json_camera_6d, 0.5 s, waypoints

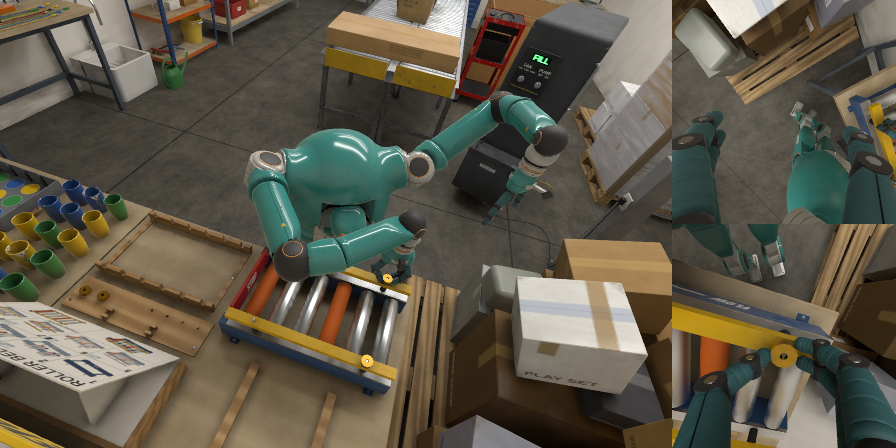R 155 160 947, -13 68 72, 99 6 12, 25, tips 0 -22 146, 12 20 147, -12 20 146. L 478 -40 924, -13 67 73, -77 40 -50, 126, tips 0 75 145, 12 -74 147, -12 -74 147. Base. Camera 930, 12 -67 -73
{"right": {"position": [0.155, 0.160, 0.947], "rotation": [-0.035, -0.732, 0.680, 0.991, 0.064, 0.120], "gripper": 0.025, "thumb": [0.000, -0.022, 0.146], "index": [0.012, 0.020, 0.147], "middle": [-0.012, 0.020, 0.146]}, "left": {"position": [0.478, -0.040, 0.924], "rotation": [0.624, 0.628, -0.464, -0.771, 0.400, -0.496], "gripper": 0.126, "thumb": [0.000, 0.075, 0.145], "index": [0.012, -0.074, 0.147], "middle": [-0.012, -0.074, 0.147]}, "base": [0.000, 0.000, 0.000]}

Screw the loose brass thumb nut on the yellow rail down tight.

{"right": {"position": [0.156, 0.160, 0.947], "rotation": [0.698, -0.453, 0.555, 0.703, 0.580, -0.411], "gripper": 0.004, "thumb": [0.000, 0.007, 0.131], "index": [0.012, -0.003, 0.138], "middle": [-0.012, -0.001, 0.138]}, "left": {"position": [0.478, -0.040, 0.923], "rotation": [0.624, 0.628, -0.464, -0.771, 0.400, -0.496], "gripper": 0.126, "thumb": [0.000, 0.075, 0.145], "index": [0.012, -0.074, 0.147], "middle": [-0.012, -0.074, 0.147]}, "base": [0.000, 0.000, 0.000]}
